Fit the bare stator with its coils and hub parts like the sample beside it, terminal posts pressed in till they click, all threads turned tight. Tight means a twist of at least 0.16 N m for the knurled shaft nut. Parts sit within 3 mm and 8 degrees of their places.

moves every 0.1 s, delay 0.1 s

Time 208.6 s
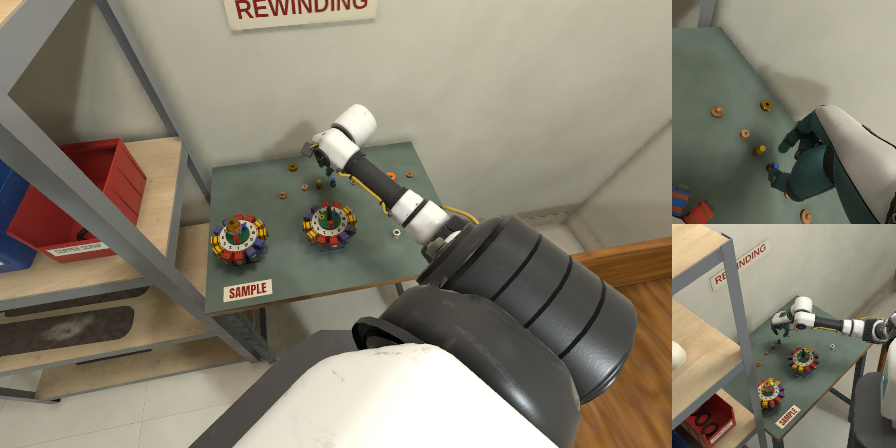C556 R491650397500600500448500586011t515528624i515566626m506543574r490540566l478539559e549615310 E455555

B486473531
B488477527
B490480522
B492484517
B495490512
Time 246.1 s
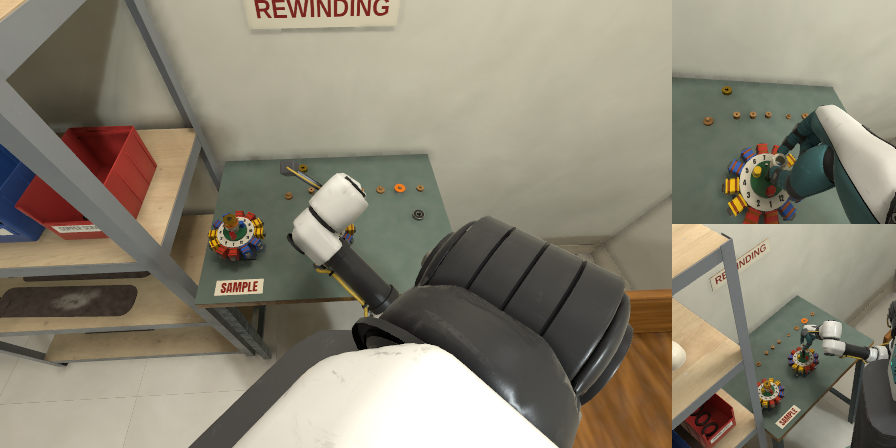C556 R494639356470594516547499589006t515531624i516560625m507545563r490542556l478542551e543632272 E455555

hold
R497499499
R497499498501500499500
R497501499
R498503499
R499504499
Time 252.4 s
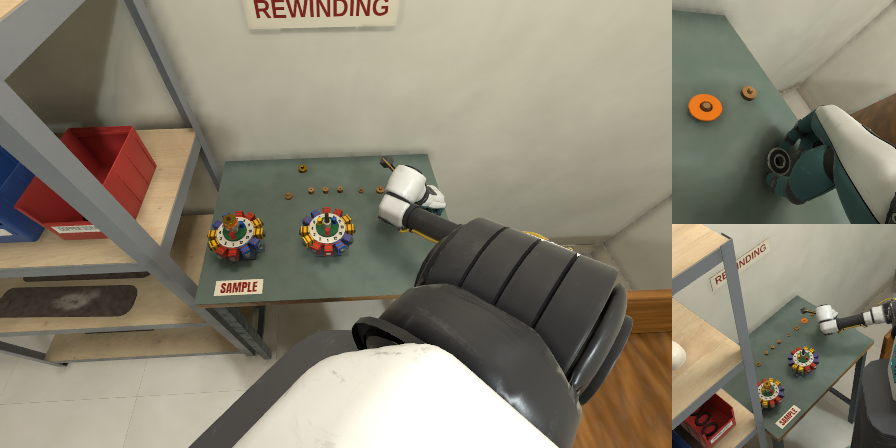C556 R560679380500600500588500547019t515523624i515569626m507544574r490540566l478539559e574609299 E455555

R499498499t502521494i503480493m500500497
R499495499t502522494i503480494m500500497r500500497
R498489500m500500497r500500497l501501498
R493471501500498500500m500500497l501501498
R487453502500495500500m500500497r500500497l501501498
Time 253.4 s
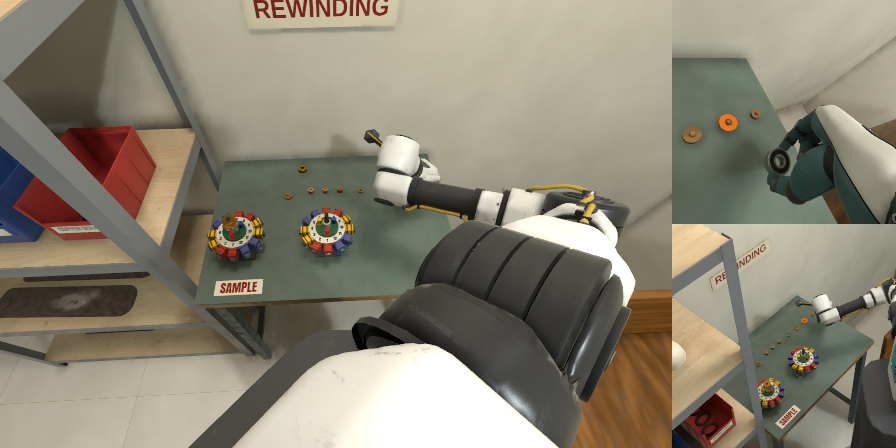C556 R544652381500600500577500564016t515524624i515567625m507544565r490541558l479540553e583591309 E455555

R449472490500479500500
R447477486500477500500m500501499r500501499l500501499
R446482481500476500500
R447488476500476500500
R449492472500476500500
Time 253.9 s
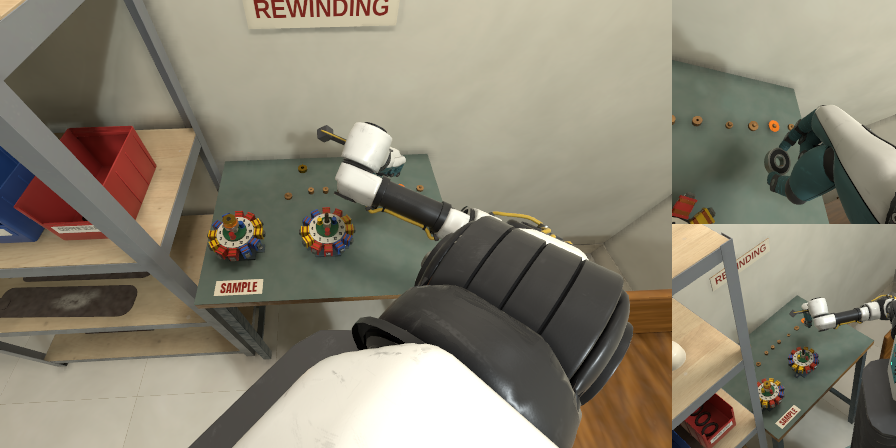C556 R518640374500600500545500589017t515524624i515567625m507545562r490542556l478542551e564615300 E455555

R451497468500476500500
R455501465500477500500
R464505468500481500500
R475506475500486500500
R488504486
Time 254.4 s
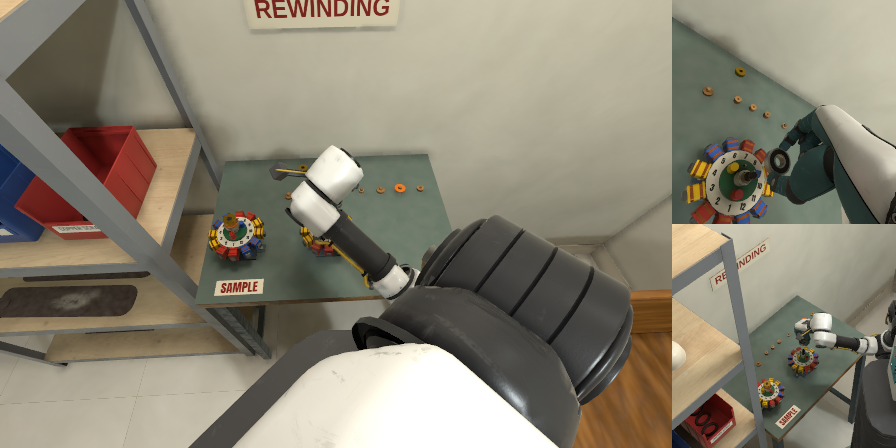C556 R496640358500600500508500600017t515524624i515567625m507545562r490542556l478542551e540631281 E455555

R496502494
hold
hold
R498501499500499500500
R498503498
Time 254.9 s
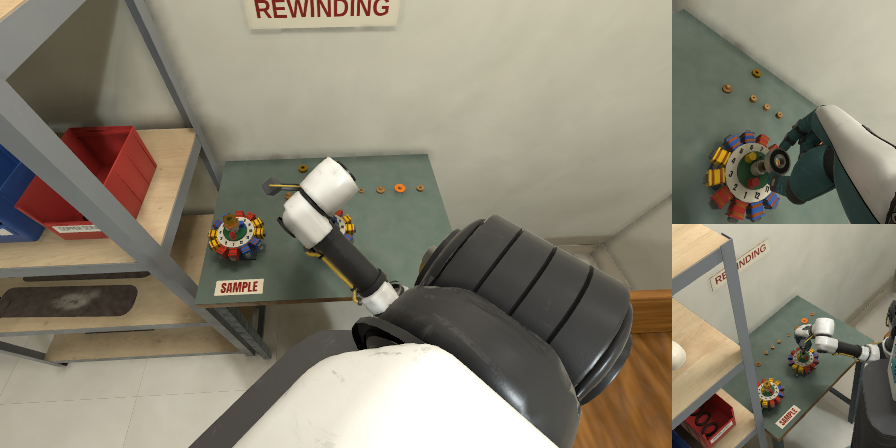C556 R494641356500600500504500600017t515524624i515567625m507545562r490542556l478542551e538632278 E455555

R498505498
R499504499
R499504500
R499503500
R499502499
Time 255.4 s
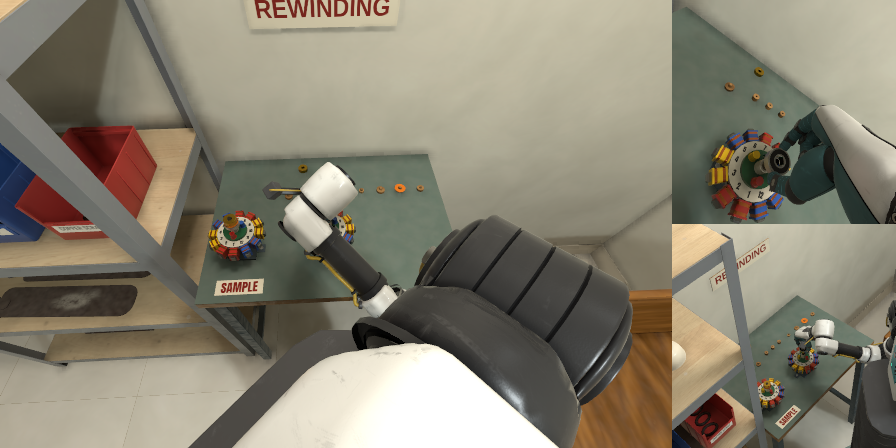C556 R494644356500600500504500600017t515524624i515567625m507545562r490542556l478542551e539632277 E455555

hold
hold
hold
R499500500t504521494r499501500
R499502500501500499500
R499504499
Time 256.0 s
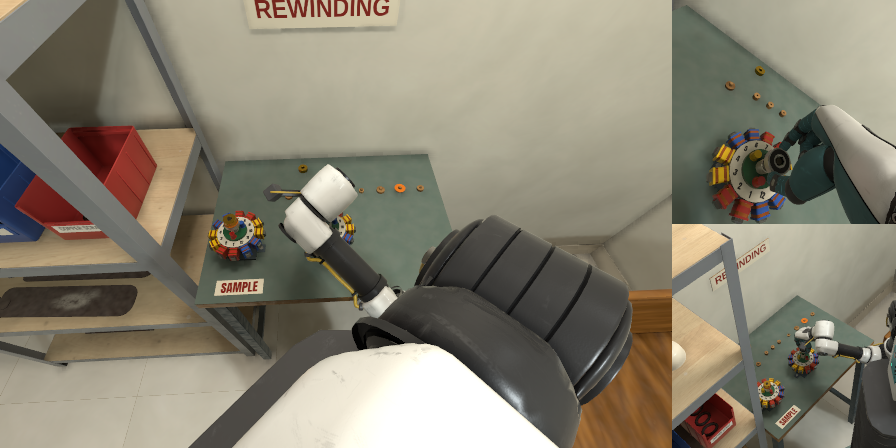C556 R494645356501600501504499600017t516524624i515568625m507545562r490543556l478542551e539632276 E455555

R499504499
R499502499
Rt501521494
hold
hold
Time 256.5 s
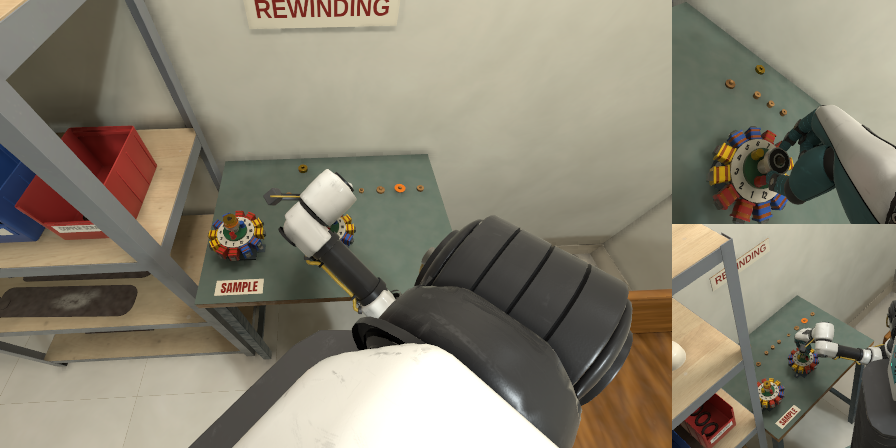C556 R494647356501600501504499600017t516525624i515568625m507545562r489543556l478542551e539632275 E455555

Rt500511498i501489498
R499499499t501500500i500499500
Rt501498500i500502500
Rt501496500i501504500
Rt500496500i500504500
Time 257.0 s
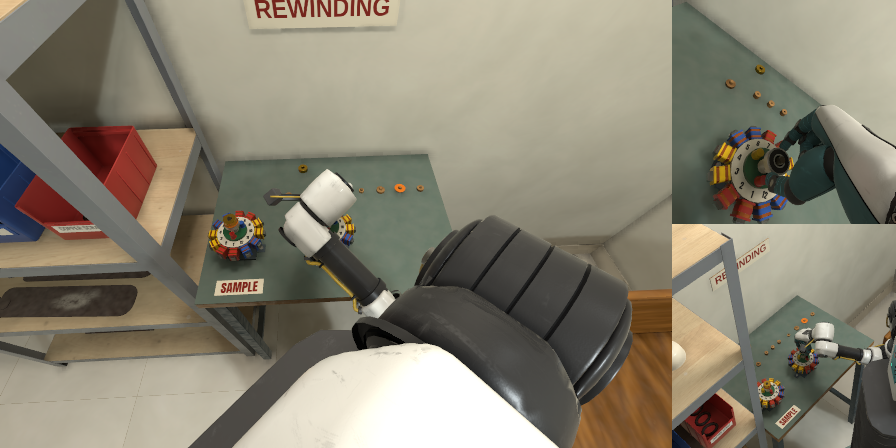C556 R494647356501600501504499600021t517522624i515570625m507545562r489543556l478542551e539632275 E455555

hold
Rt499498500i499502500m500499505r500499504l500499501
R499499500i500502500m500499506l501498505
Rt499500500m500500506r500498507l500498504
R499498500m499500506l501498504
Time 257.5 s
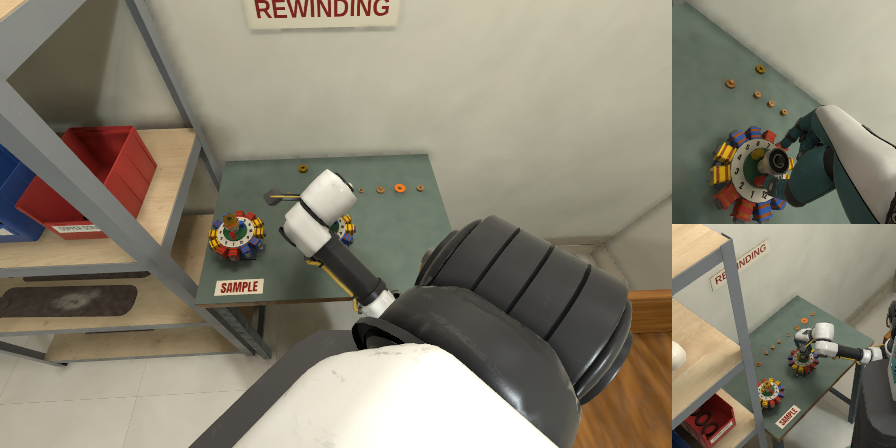C556 R494647356501600501504499600025t516519624i515574626m507544568r490541561l478540555e539632275 E455555

R499495499t499500500m499500505r500501503l501499505
R499490499499500501500m500499505r500500502l501500504
R499489500m500500502r500500502
Rm500500502r500499502
hold
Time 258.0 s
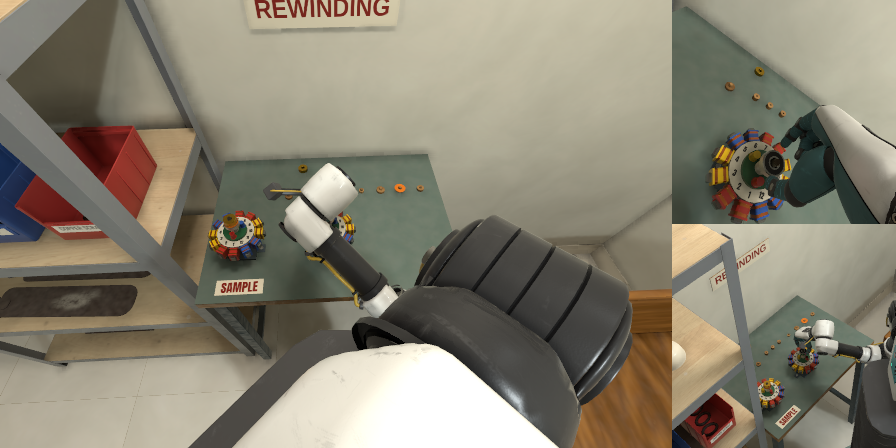C556 R494644356500600500504500600025t515519624i515575626m506544574r490541565l479539559e539632277 E455555

hold
Rt500512500i500488500
hold
Rt500511500i500489500
Rt500501500i500497499m500500499
Rt500502500i500498500m500499500
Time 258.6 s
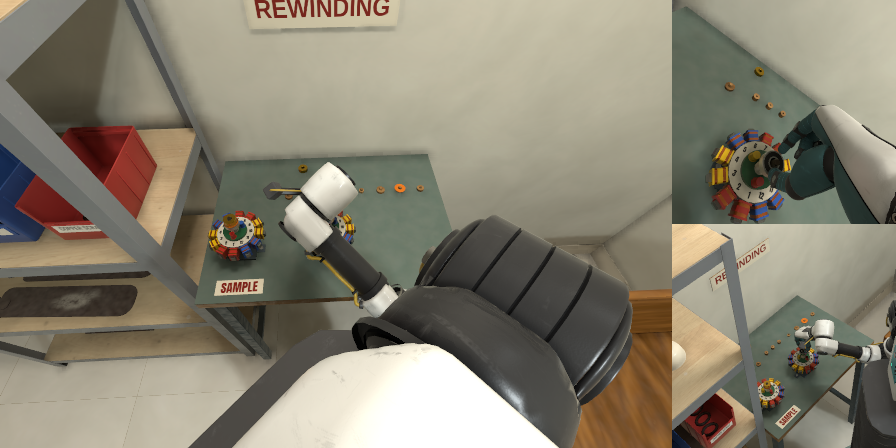C556 R494644356500600500504500600008t515530624i515563626m506544574r490541566l479539559e539632277 E455555

Rt500499500i500497500m500500499
Ri500498500r500500499l500500499
Rt500502500r501500500l501500500
R499500499t500502500i500501500m500500501
R499504499r500500501l500500501
R499508499
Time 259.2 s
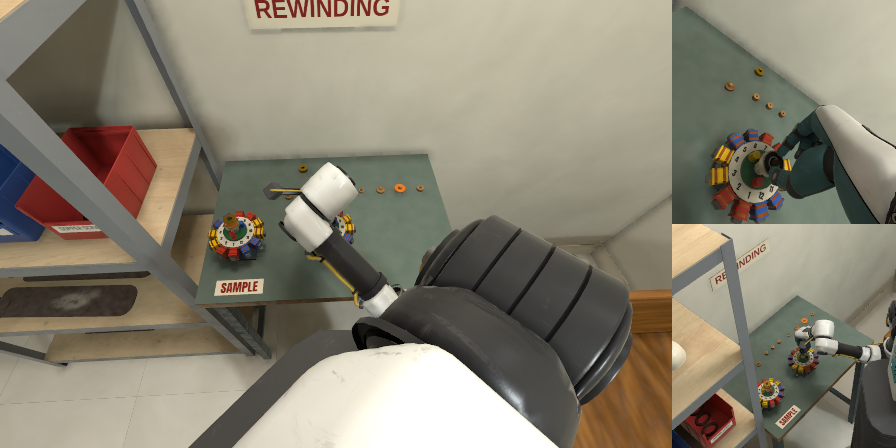C556 R494644356500600500504500600006t515532624i516561625m506544574r491541566l479539559e539632277 E455555

R499509500
R499513500
R499517500
R499520500
R499520499t501502500
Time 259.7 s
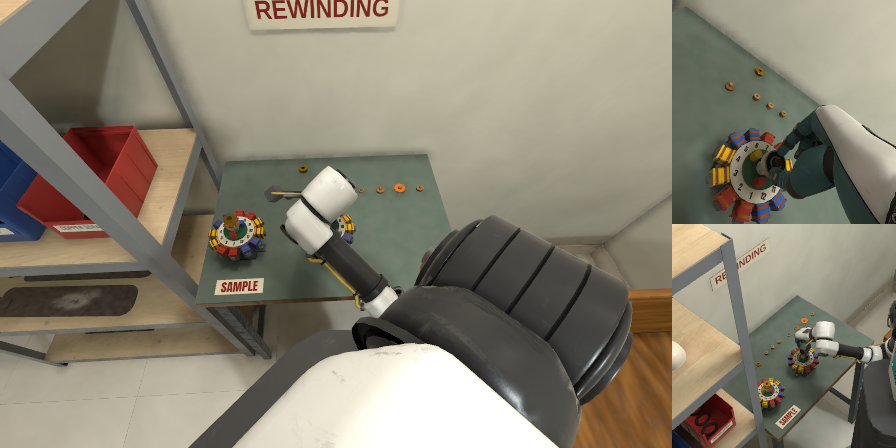C556 R493647357500600501504499600007t514530625i516561625m506544575r490541566l478539560e540632277 E455555

R499518499t502503500
Rt502504500
hold
R500515499t503504500
Ri499501500
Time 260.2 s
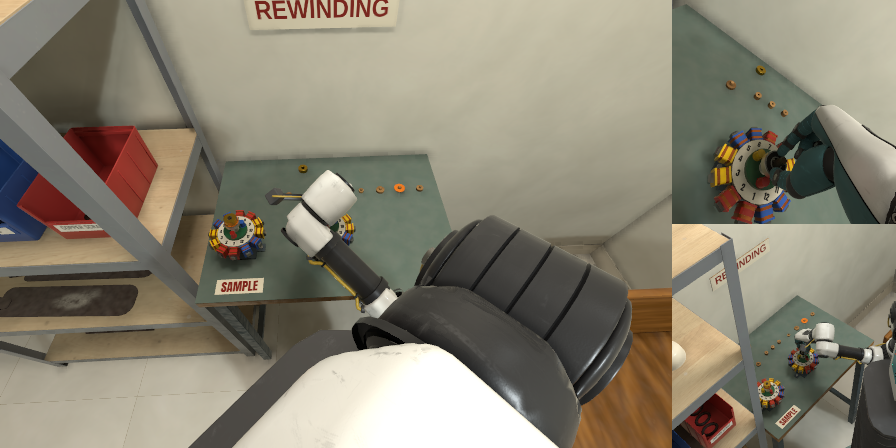C556 R493648358500600502504498600007t513530625i516561625m506544575r490541566l478539560e540632277 E455555

R500513499t503505499
R500509499t504505499
R500504499t504505499i499501501
R500499499
R499494499t504500499i499507500
R499489499t504499499i499508500
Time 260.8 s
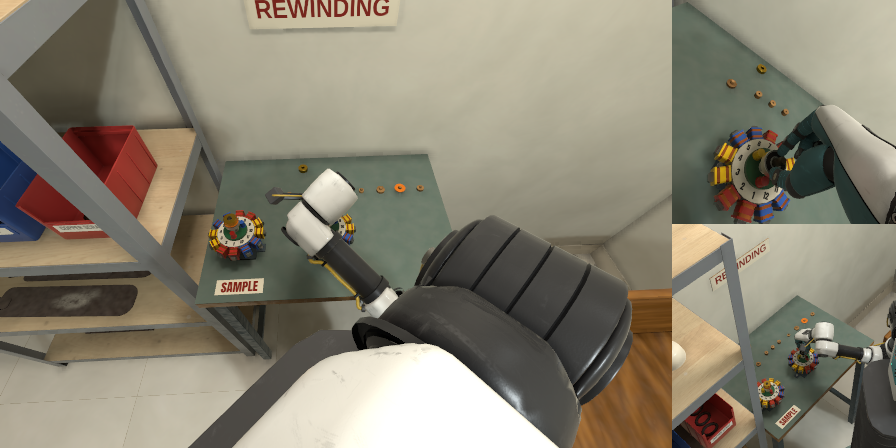C556 R494648356500600500504500600007t515531625i515562626m506544575r490541566l478539560e540632276 E455555

R498484499t501496500i500506500
R499481499t498496501i500501500
R499484499t497497501
R499491499
Rt499499500i500499500
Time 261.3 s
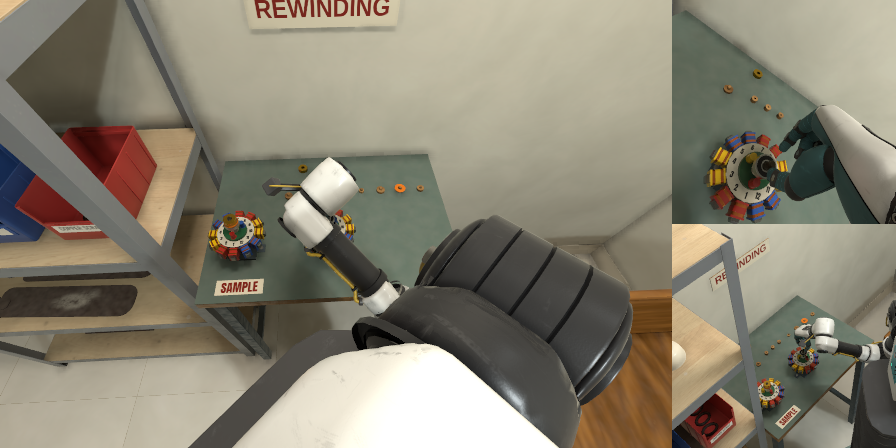C556 R494640356500600500504500600013t516527625i515568626m506544575r490541566l478539560e539632279 E455555

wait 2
Rt500499500i500502500
Rt499491502i499511502
Rt499477502i499525502
Rt500467499i500533498
Rt501470497i501527496
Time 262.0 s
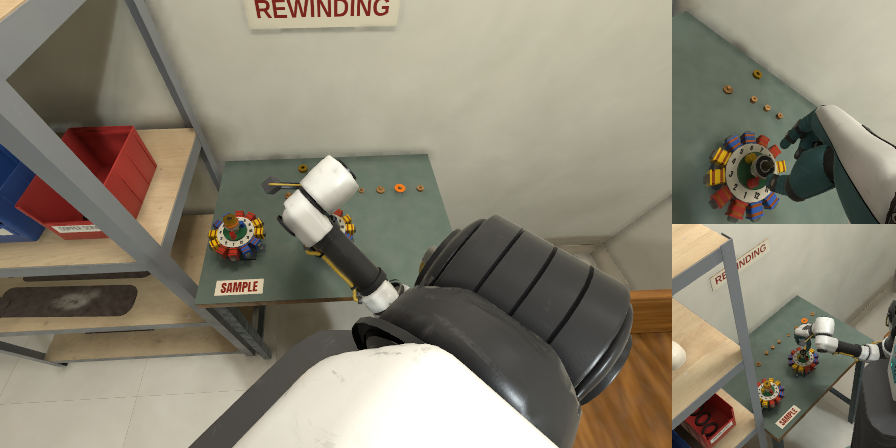C556 R494640356500600500504500600037t514512627i514585628m506544575r490541566l478539560e538632279 E455555

hold
hold
hold
hold
hold
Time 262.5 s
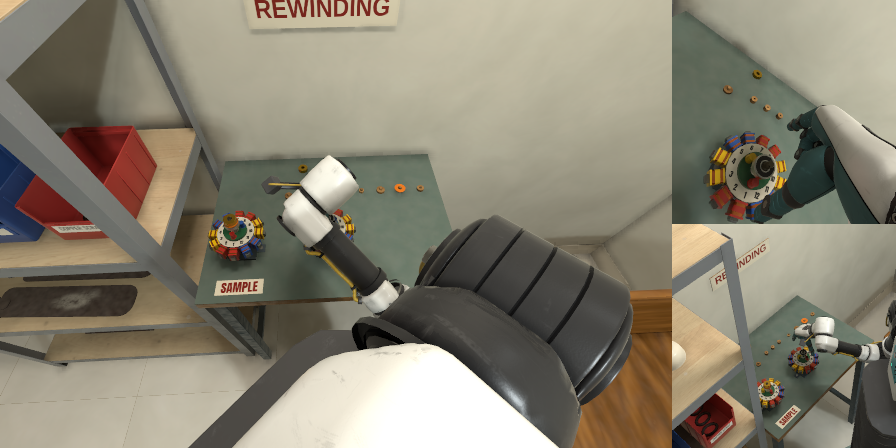C556 R494640356500600500504500600071t515488623i515605624m506544575r490541566l478539560e538632279 E455555

R499499513500499501500t500515501i500488501
R500499527500498501500t500516500
R505500542500497502500t500514498i500487500
R510501551500496502500t500509493i500488489
R516501554500496503500t500511486i500487483
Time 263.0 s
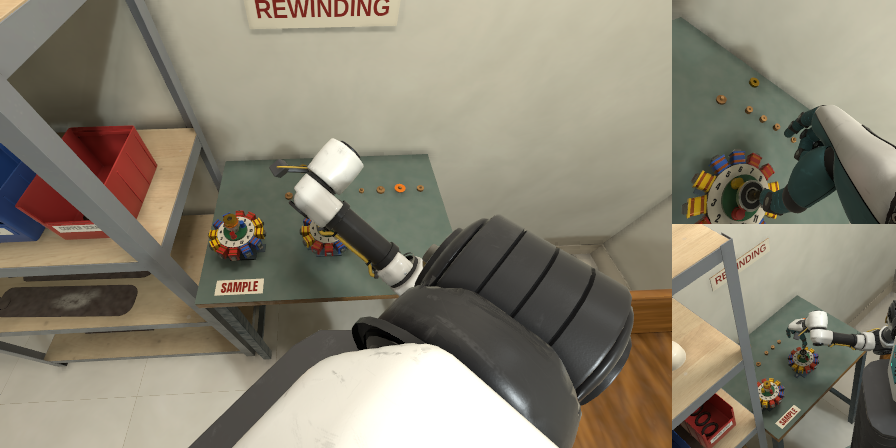C556 R495641369498600500500500600048t516504623i515591625m506544575r490541566l478539560e547627291 E455555

R521502551500495503500t500510485i501489484
R528505547500494503500t500505494i500500499m500500499
R534508543500494503500t500501497i500501500r500500499l501500499
R540511537501495503500t499499500i500500499l501500500
R544514532501495504500l500500499
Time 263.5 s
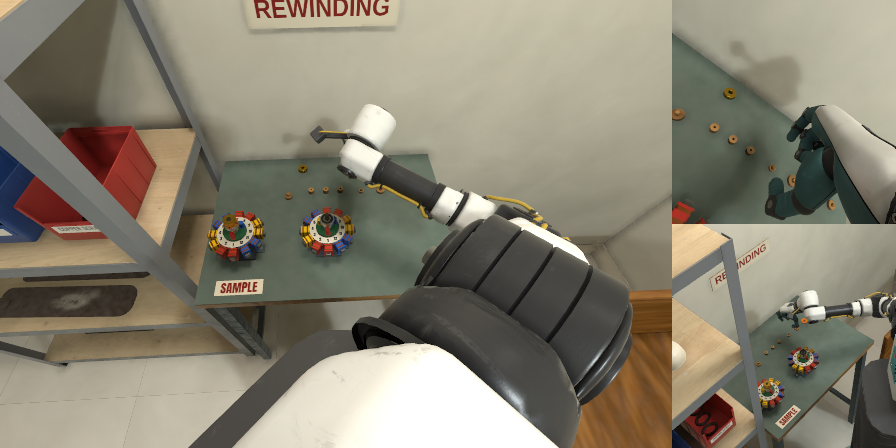C556 R512645396493600498490501599032t516515609i516579610m506544574r490541566l479539559e573600312 E455555

R546518525500495504500m500500499r500500499l500500499
R548520519500495503500
R549524513500495502500
R548528508500496502500
R545534503500497502500
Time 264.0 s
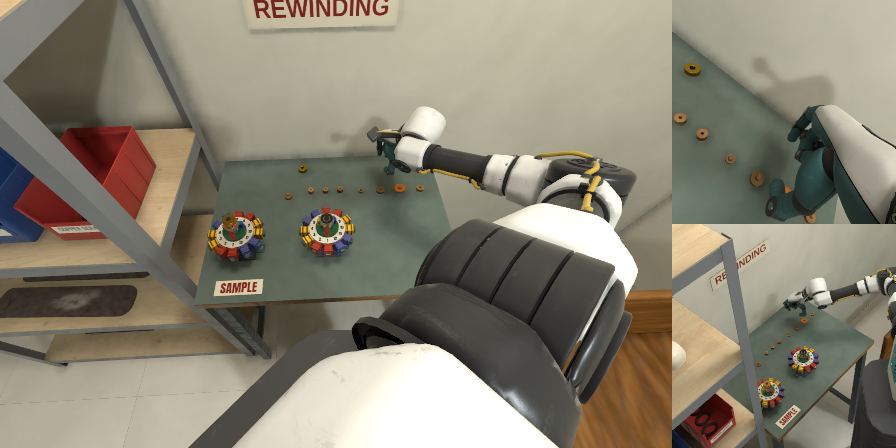C556 R537658406488599497481501598032t515514609i516578609m506544573r490541565l479539558e584583315 E455555

R539537499501497501500
R527535498
R514528498500499500500m500500499
R503516498
R499505498500500500500
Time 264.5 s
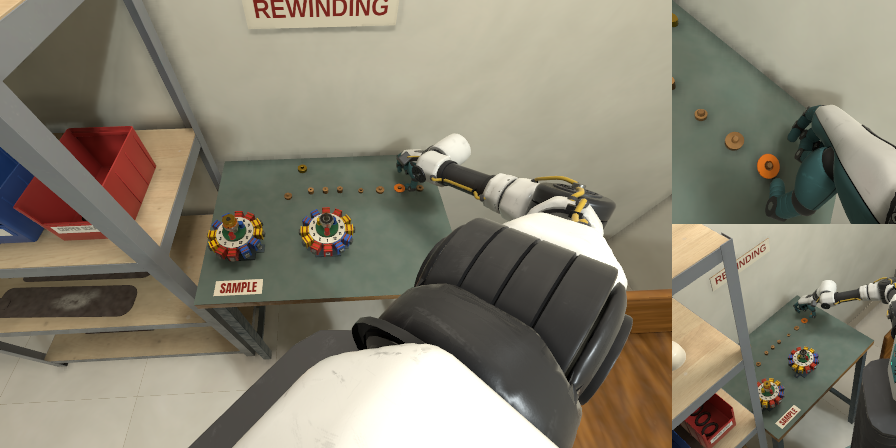C556 R550674405486599496478501598032t515514609i516578609m506544572r490540565l479539558e579593311 E455555

hold
hold
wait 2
R499497498
hold
R499497498
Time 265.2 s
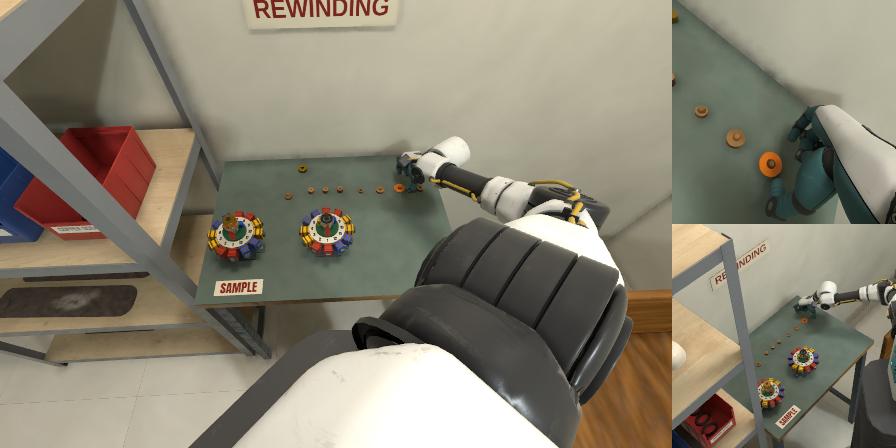C556 R550674405486599497478500598032t515514609i516578609m506544572r490540565l479539558e580593311 E455555

hold
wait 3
R499499499
R498506499t500503500i500497499r500500499l500500499
R496514499t501504500m500500497r500500497l500500497
R496517498t501504499i501497499l501500497
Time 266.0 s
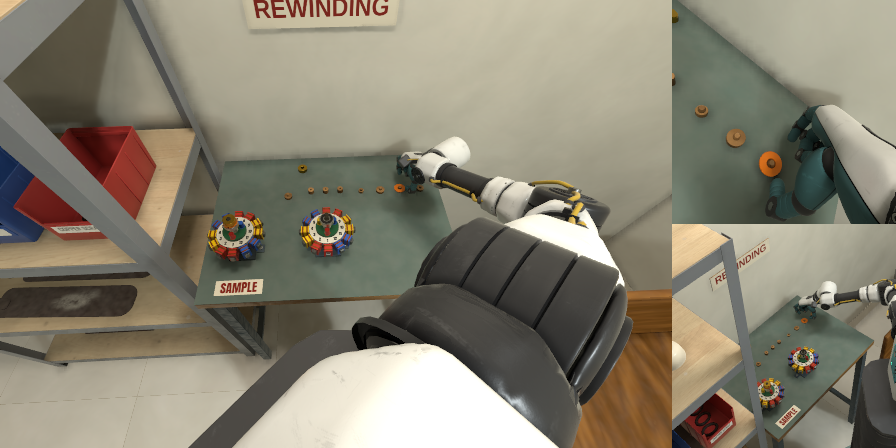C556 R550675405486599497478500598031t515514609i516578609m506544572r490540565l479539558e579595311 E455555

R497514498t501501497i500500499m500500503r500500503l500500502
R498510499t500499499i500498499m500500504r500500503
R499505499t500499498i499501500m500500504r500500502l500500502
R499501499i500501500r500500501l500500501
hold
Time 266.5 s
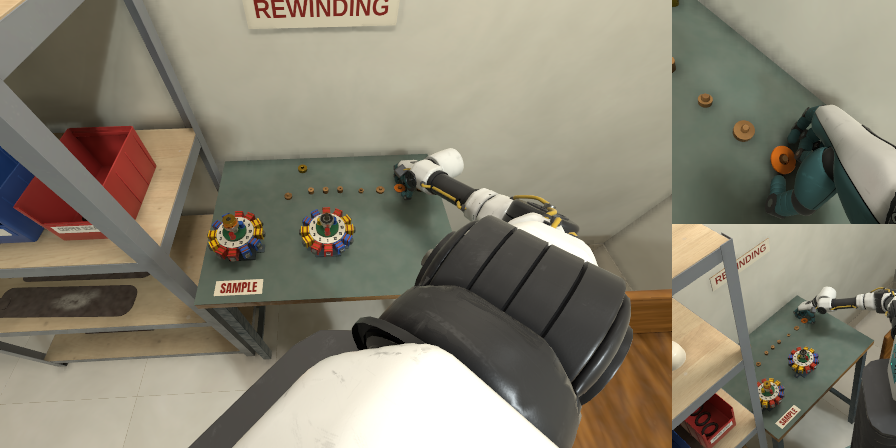C556 R549683405486599496478500598027t516517607i516575607m506544574r490540565l478539559e573602310 E455555

Ri500501500
Rt501505500i501495500
hold
hold
Rt500502500i500495500
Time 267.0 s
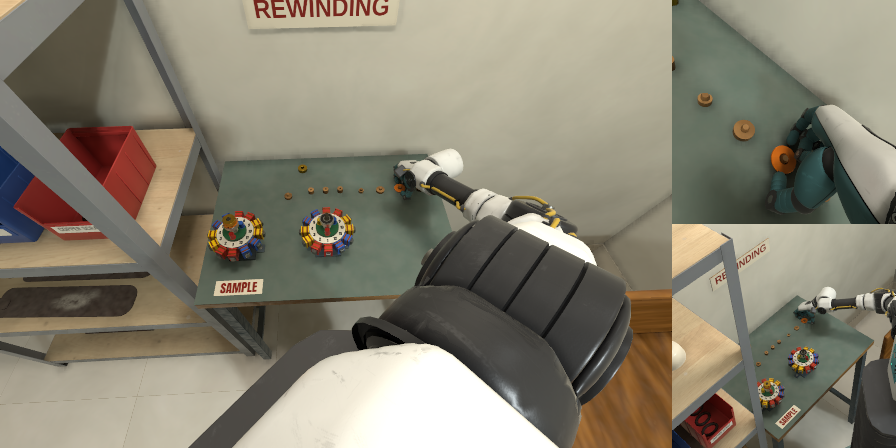C556 R549683405486599497478500598021t517522606i517571607m506544574r490540566l478539559e573602310 E455555

hold
Rt500501500i500496501
Rt500496500i501496501
Ri501495500
Rt500502499i500499499
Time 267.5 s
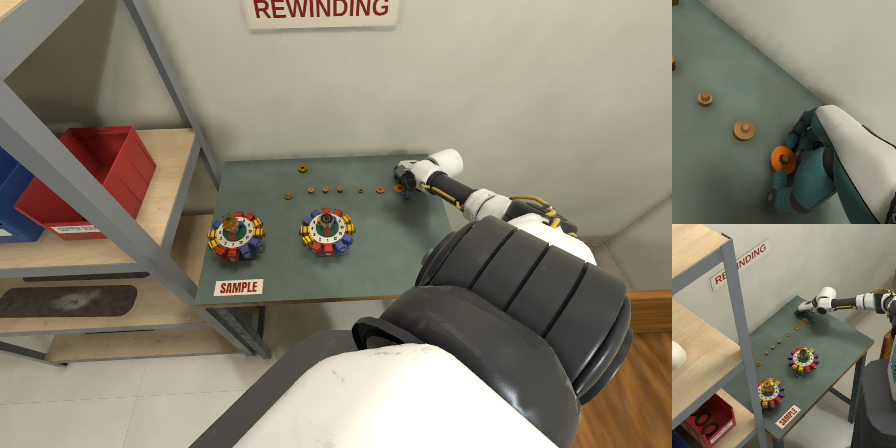C556 R549683405486599497478500598020t517520606i518566608m506544574r490540566l478539559e573602310 E455555

Rt500506499i500498498m500500497r500500497l501501498
hold
Rt500504500i500497499m500500497r500500497l501501497
Rm500500497r500500497
R499495499m500500497r500500497l500500498
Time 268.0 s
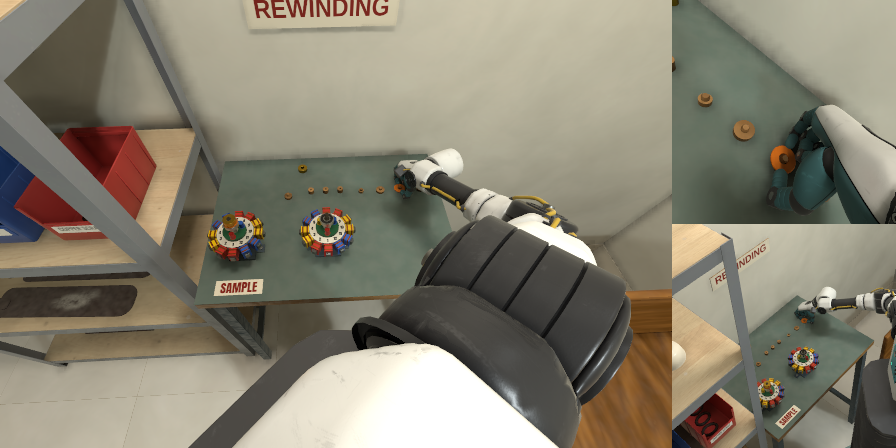C556 R549683405486599497478500598016t517524607i517567608m506544570r490540562l479540556e573602311 E455555

R499491499t500502499m500500497r500500497l500500498
R499487499
R498482499m500500497r500501498l500501498
R492467499
R484453500
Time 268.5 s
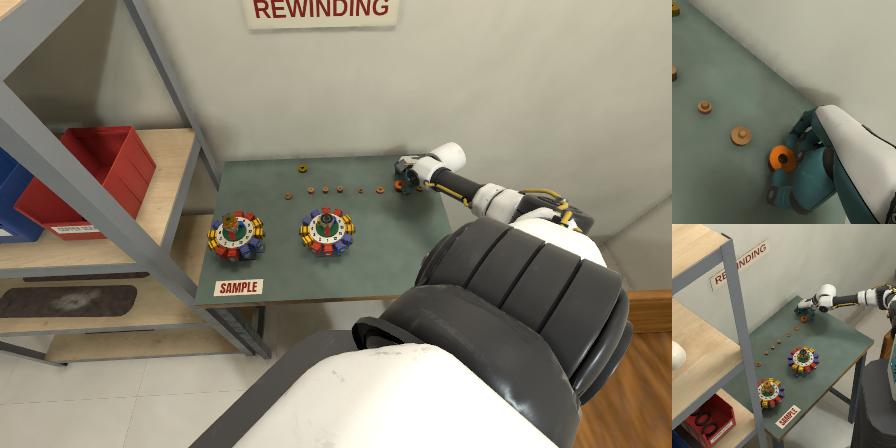C556 R548674405486599497478500598016t517524607i517567608m506544566r490541559l478541554e579595311 E455555

R472450499m500501498r500501498l500500499
R463454498
R457459495
R455464491
R453468486500500500500
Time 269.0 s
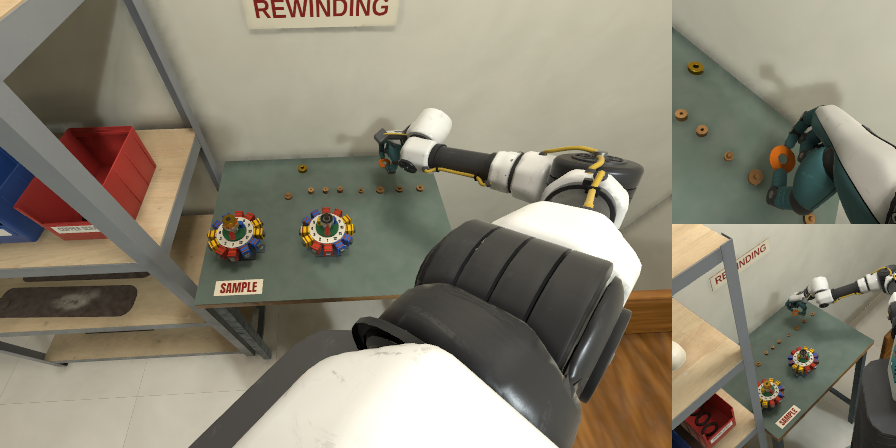C556 R529652404486599497478500598016t517524607i517567608m506545564r490542557l478541553e584580316 E455555

R452471481
R454477475
R455481469
R459486462
R464491456
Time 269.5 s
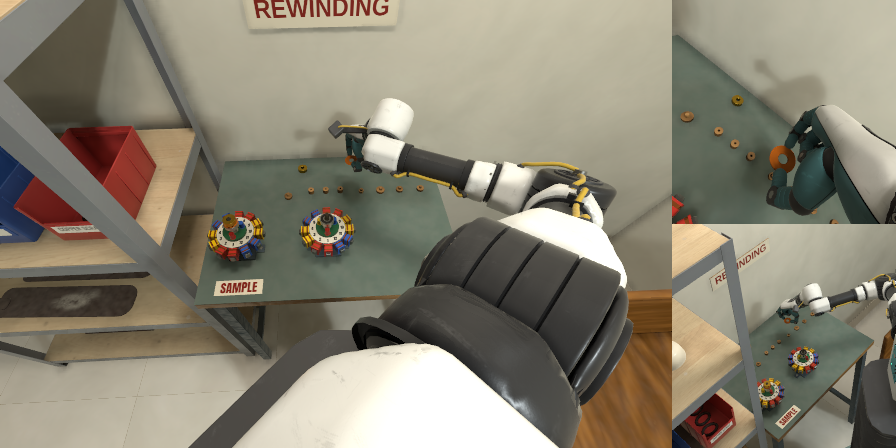C556 R505641390486599497478500598016t517524607i517567608m506545564r490542557l478541553e579592314 E455555

R470497452
R476501449
R482505446
R488509446
R493511456
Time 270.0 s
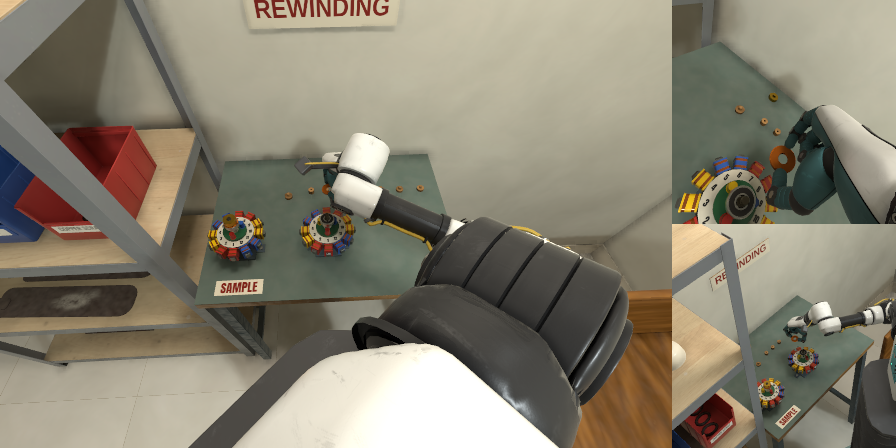C556 R494642366486599497478500598016t517524607i517567608m506545564r490542557l478541553e572610301 E455555

R497512469
R499509484
hold
hold
hold
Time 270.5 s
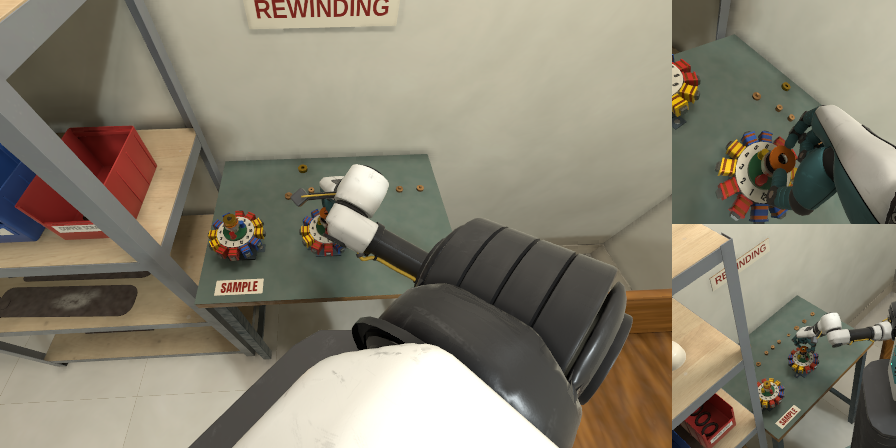C556 R494646355486599497478500598016t517524607i517567608m506545564r490542557l478541553e568620286 E455555

hold
hold
R498499499
R498500500
R498500500
hold
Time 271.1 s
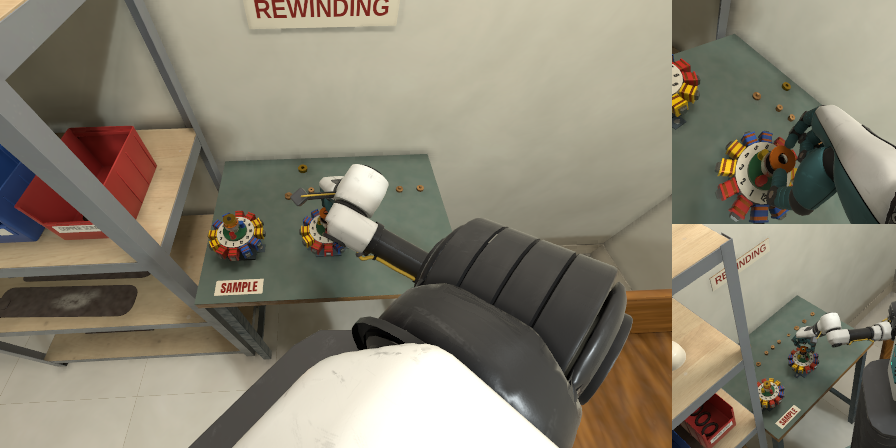C556 R493646356486599497478500598016t517524607i517567608m506545564r490542557l478541553e567620285 E455555

hold
R499500500501500502500t499502498i501496499
R500502500501500504500
R500504500501500503500
R499504500
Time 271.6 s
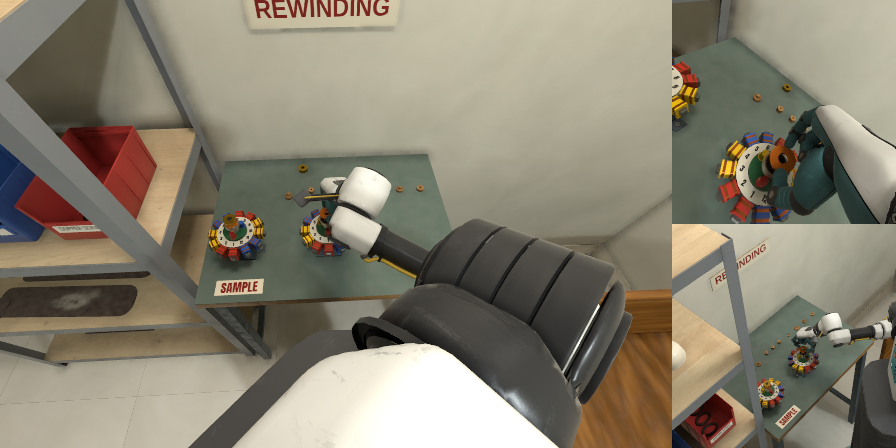C556 R494647356483598498478498598016t516525606i518567608m506545564r490542557l478541553e571618285 E455555

R498503499
R498502499
hold
hold
R499499500
hold
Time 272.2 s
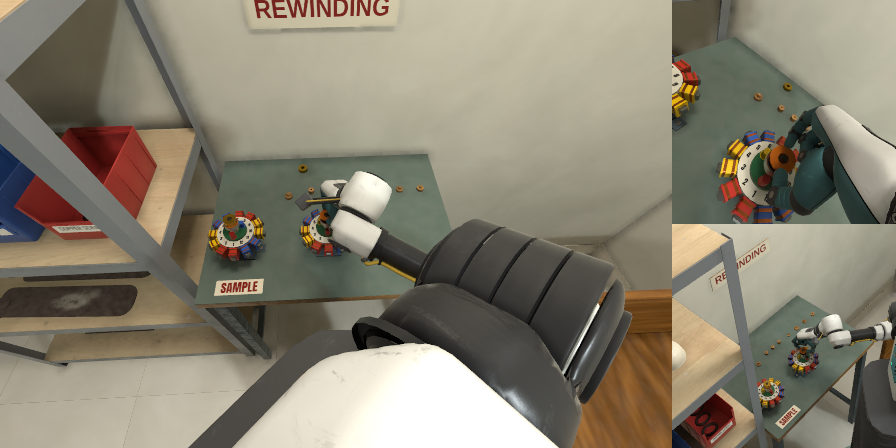C556 R494649356482598498478498598016t516525606i518567608m506545564r490542557l478541553e570619284 E455555

hold
hold
R499504500500500501500
R499509500
R499507499501500501500
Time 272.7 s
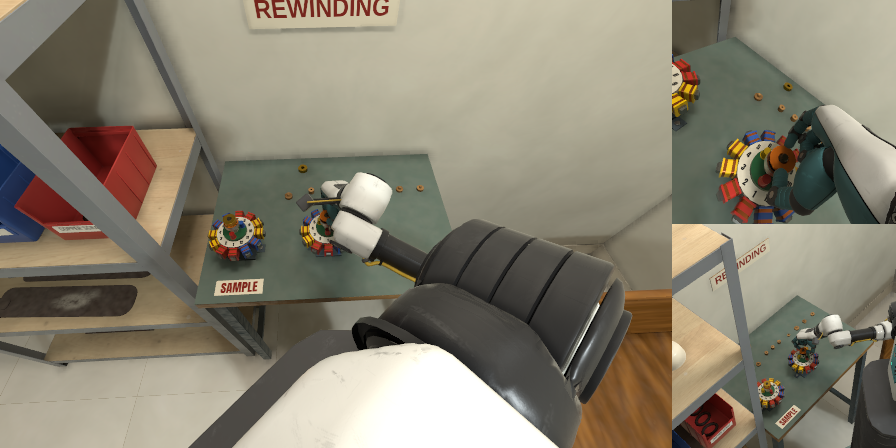C556 R494650356482598498478498598016t516525606i518567608m506545564r490542557l478541553e570618284 E455555

hold
hold
hold
R499500500t500501499i500498499
Rt499500500i500499500
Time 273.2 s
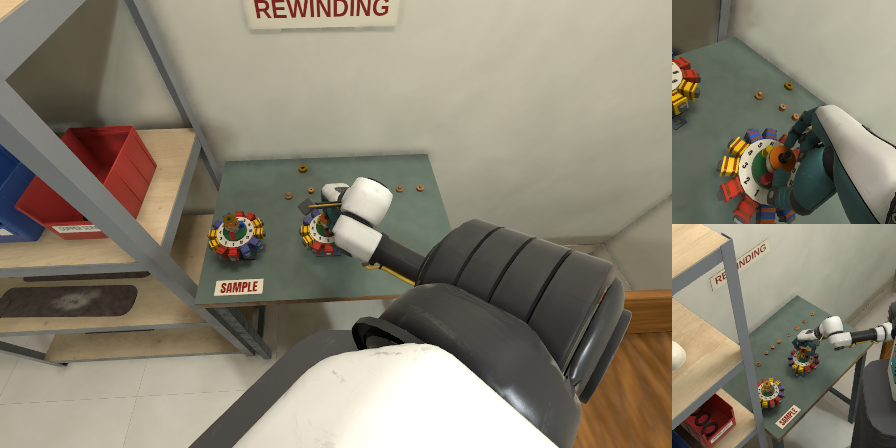C556 R494652356481598499478497598016t516525606i518567608m506545564r490542557l478541553e570619282 E455555

Rt500498500i500502500
R498497500t500495500i500504500
R498491500t499490501i499512499m500499503r500500502l500500502
R498483501t499493500i498509499m500499505r500498503
R496478507500500499500t500496500m500500506r500499506l501498503
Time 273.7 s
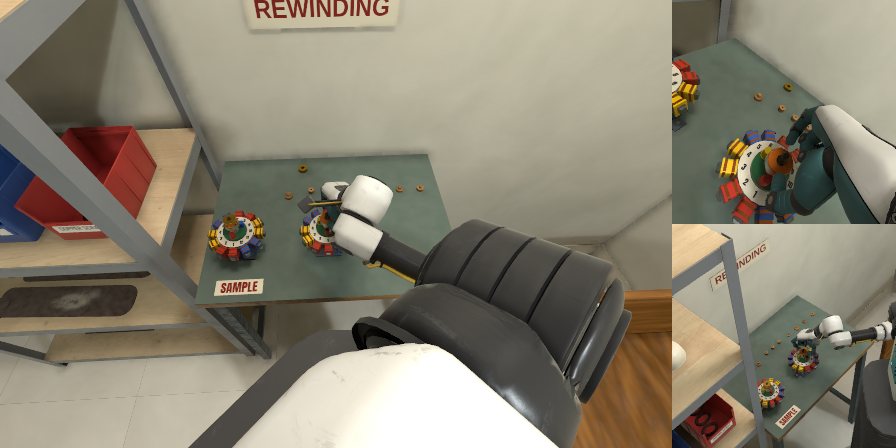C556 R494650356481598499478497597027t516518607i517575608m506544566r490542558l478541553e571619283 E455555

R493475517500500498500m500500506l501498503
R487475534500500497500m500500505r500500504l500500503
R483478549500500496500l500500503
R480484556500500496500m500500502r500500502
R480489559501500495500r500500502
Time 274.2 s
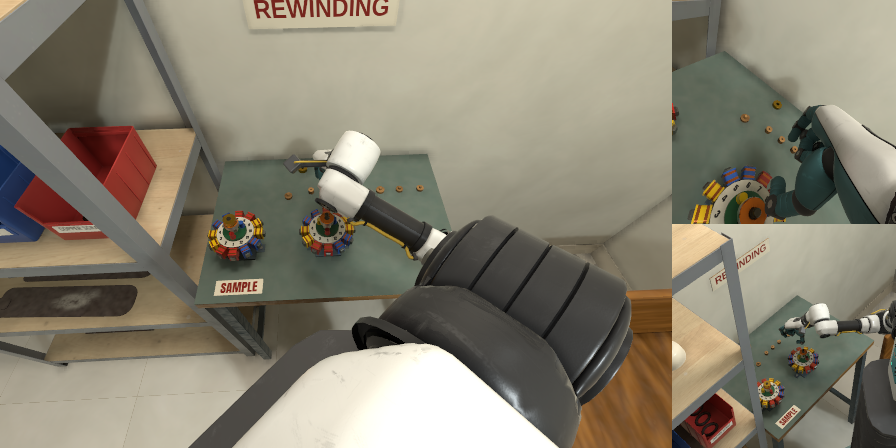C556 R488638376486599499478498598030t516516607i516578607m506544574r490540565l478539558e557618302 E455555

R480494558501500495500l500500501
R480498558501500495500
R481504558501500495500
R482509557502501495500
R484515551502501496500
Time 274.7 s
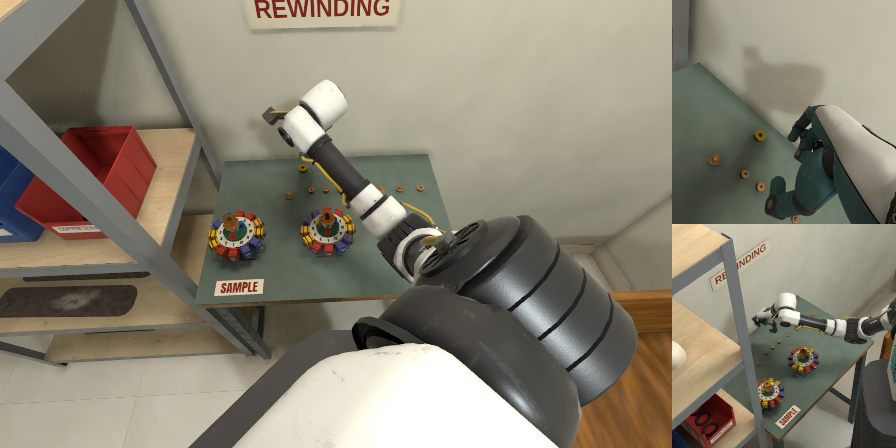C556 R479638407495600499478500597030t516516607i516578607m506544574r490540566l478539559e526615318 E455555

R486518543502500496500
R489521533502500497500
R493522521502500498500
R497518511
R499508503
